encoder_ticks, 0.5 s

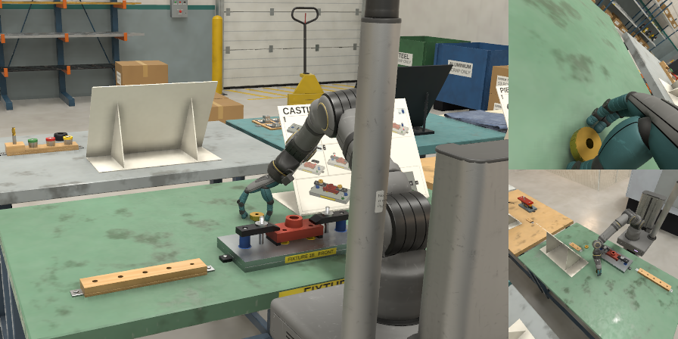R joints 3 47 -11 76 55 47 -89, 610 -4 13, 0 0 -100, 71 71 0, 47, tips 13 11 104, 20 71 105, 5 71 105. Torso joints 524. Base. Camera -764 694 578, 86 -43 -28, -44 -90 2
2086,2582,1928,2916,2670,2588,1034,47,13,11,104,20,71,105,5,71,105,524,0,0,2048

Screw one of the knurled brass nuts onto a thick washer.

2087,2581,1928,2918,2670,2587,1032,41,13,12,105,20,66,105,5,67,105,524,0,0,2048
